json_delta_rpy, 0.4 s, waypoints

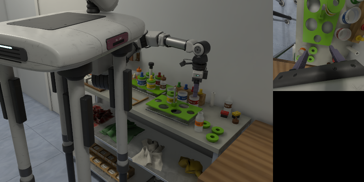R 503 -371 162, 0 1 -100, 99 16 0, 71. Base. Camera -710 -616 709, 82 39 -42, 44 -90 2

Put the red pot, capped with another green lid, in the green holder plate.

{"arm": {"position": {"x": -61.1, "y": -126.0, "z": -97.9}, "rotation": {"roll": 0.0, "pitch": -0.2, "yaw": 17.7}}, "base": {"forward": 0.0, "left": 0.2, "turn_left": 0.0}}
